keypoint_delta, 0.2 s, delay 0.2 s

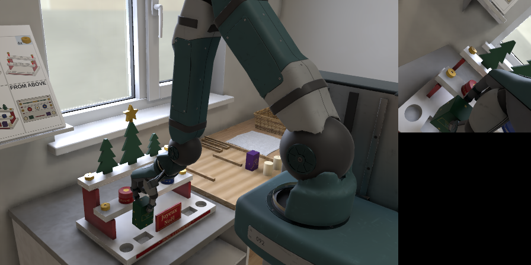R -130 501 795, -7 100 7, -75 -10 66, 18, tips 15 23 124, 15 68 126, 7 45 62. Base. Camera 1439, 1 35 94, 100 -3 0

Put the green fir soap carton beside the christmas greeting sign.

R500543504487498511510501491t501513497i502487497m500500500
